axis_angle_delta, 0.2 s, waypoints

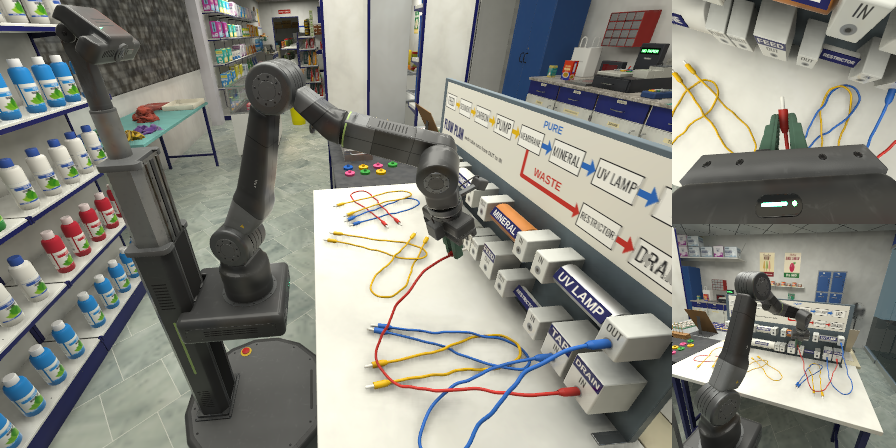R 599 -189 188, 33 13 -94, 36 -93 -1, 12. Base. Camera 305 -789 635, 4 86 -51, 100 -7 -5

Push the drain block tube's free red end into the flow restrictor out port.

position: 3.1 -0.5 -5.1; rotation: -0.02 -0.03 -1.00 13.8; gripper: 0.0
base: 0.0 0.0 0.0
